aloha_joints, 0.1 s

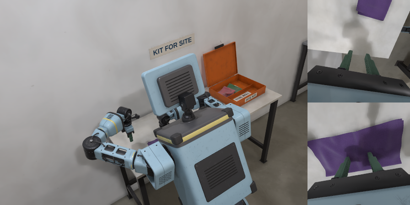R joints 108 17 -94 103 -99 86 -90, 433 -18 21, -1 0 -100, -7 -100 0, 52. L joints 128 47 -96 109 -83 90 -33, 484 221 148, 1 1 -100, -100 8 -1, 37. Torso joints 400. Base. Camera -682 540 1213, 75 -34 -56, -49 -86 -13
[2.235, 0.818, -1.676, 1.899, -1.449, 1.568, -0.575, 0.34, 1.884, 0.298, -1.635, 1.793, -1.734, 1.498, -1.563, 0.47, 0.400, 0.000, 0.000, 0.000]

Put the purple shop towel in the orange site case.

[2.235, 0.818, -1.676, 1.898, -1.449, 1.568, -0.575, 0.34, 1.874, 0.297, -1.642, 1.791, -1.746, 1.490, -1.561, 0.47, 0.400, 0.000, 0.000, 0.000]
